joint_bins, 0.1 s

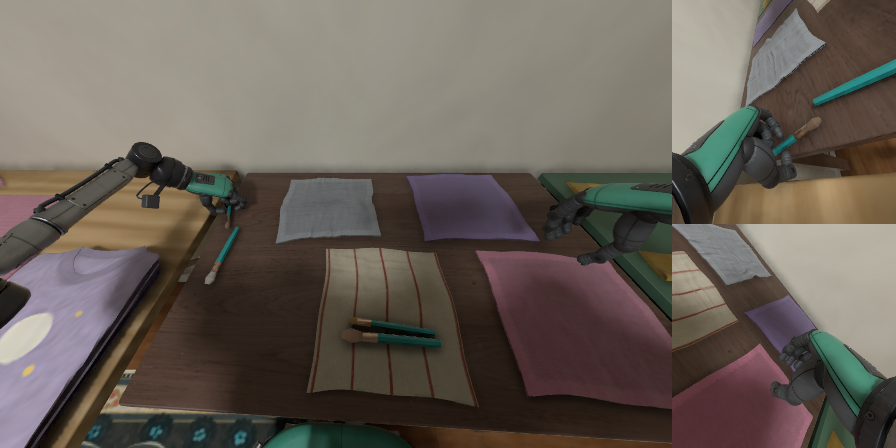R joints -32 73 61 130 84 -70 6, 446 -369 902, 0 -1 -100, 94 35 0, 35, tips 15 22 124, 21 72 125, 4 72 125, -12 73 122, -28 75 109. L joints 74 49 -56 58 107 -69 -80, 653 312 766, 15 0 -99, -29 96 -5, 12, tips 17 -28 106, 17 -66 108, 7 -44 74, -10 -41 66, -21 -39 60. Torso joints 153. Base. Head 3 32. Camera 209 -20 1195, 68 6 -73, 5 -100 -3

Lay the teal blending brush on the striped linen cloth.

128 128 128 128 128 128 128 95 128 128 128 128 128 128 128 128 128 128 128 128 128 128 128 128 128 128 128 128 128 128 24 128 123 128 128 132 128 128 128 128 128 128 128 128 128 128 128 128 128 128 128 128
